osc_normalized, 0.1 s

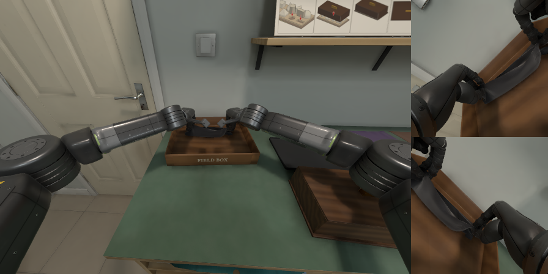R 747 -116 65, 42 2 -91, 88 23 41, 0, tips 17 33 124, 23 48 125, 6 47 126, -10 43 56, -21 42 51. L 740 72 69, 43 1 -90, -89 18 -42, 0, tips 17 -43 122, 24 -57 126, 3 -49 123, -10 -43 56, -22 -42 51. Base. Head 0 26. Camera 178 0 411, 81 0 -59, 0 -100 0

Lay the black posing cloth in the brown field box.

[-0.031, -0.002, -0.028, 0.001, 0.010, -0.001, 1.00, 0.000, 0.000, 0.000, 0.000, 0.000, 0.000, 0.000, 0.000, 0.000, 0.000, 0.000, 0.000, 0.000, 0.000, 0.000, -0.032, 0.000, -0.028, 0.000, 0.008, -0.001, 1.00, 0.000, 0.000, 0.000, 0.000, 0.000, 0.000, 0.000, 0.000, 0.000, 0.000, 0.000, 0.000, 0.000, 0.000, 0.000, 0.000, 0.000, 0.000, 0.000, 0.000]
